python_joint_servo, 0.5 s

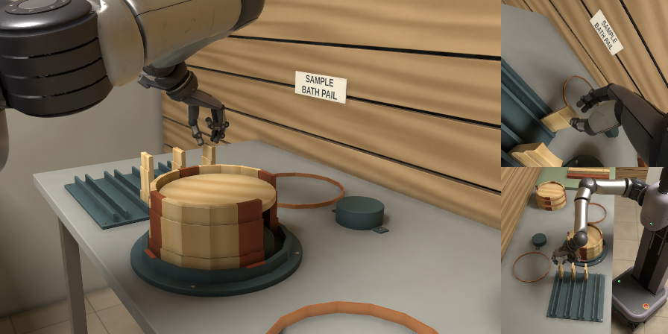R joints 107 29 57 87 -114 -76 107, 605 -146 126, 4 -5 -100, 73 -68 6, 20, tips 13 23 105, 20 56 105, 5 55 105, -8 34 55. Torso joints 773. Base. Camera -383 -457 380, 93 21 -29, 22 -98 0
arm.servo_j([1.871, 0.503, 1.003, 1.511, -1.997, -1.319, 1.865])
arm.gripper.move(0.020)
arm.move_thumb(0.013, 0.023, 0.105)
arm.move_index(0.020, 0.056, 0.105)
arm.move_middle(0.005, 0.055, 0.105)
arm.move_ring(-0.008, 0.034, 0.055)
torso.move(0.773)
base.move(0.000, 0.000, 0.000)

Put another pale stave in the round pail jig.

arm.servo_j([1.828, 0.484, 1.010, 1.477, -2.022, -1.319, 1.895])
